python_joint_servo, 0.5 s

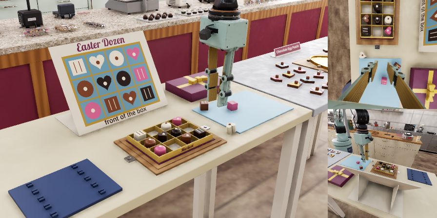R joints 33 38 97 1 44 -26, 712 -432 79, 2 0 -100, -12 -99 0, 38. Torso joints 41. Base. Camera 1464 247 503, -56 -71 -42, -78 62 0
arm.servo_j([0.569, 0.660, 1.688, 0.015, 0.774, -0.457])
arm.gripper.move(0.038)
torso.move(0.041)
base.move(0.000, 0.000, 0.000)

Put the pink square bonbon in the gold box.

arm.servo_j([0.636, 0.600, 1.834, 0.005, 0.707, -0.485])
